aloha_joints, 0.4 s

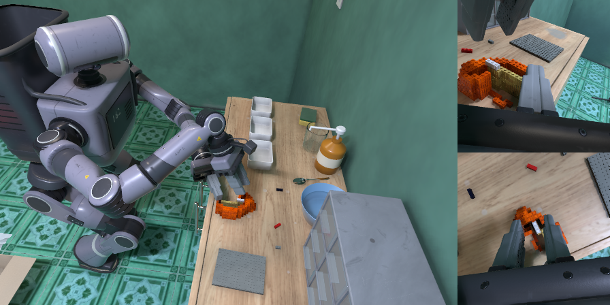R joints 98 38 -71 80 67 -99 -128, 591 -287 107, 47 -15 -87, -27 -96 2, 28. L joints 68 -17 -64 61 -139 25 13, 528 -288 58, 46 -88 -15, -89 -46 0, 0. Torso joints 102. Camera 561 -851 728, -2 74 -67, 99 10 8
[1.179, -0.292, -1.115, 1.070, -2.429, 0.433, 0.225, 0.00, 1.717, 0.672, -1.235, 1.404, 1.165, -1.724, -2.241, 0.30, 0.102]

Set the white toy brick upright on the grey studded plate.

[1.177, -0.293, -1.116, 1.067, -2.428, 0.431, 0.223, 0.00, 1.692, 0.681, -1.240, 1.413, 1.155, -1.699, -2.240, 0.30, 0.102]
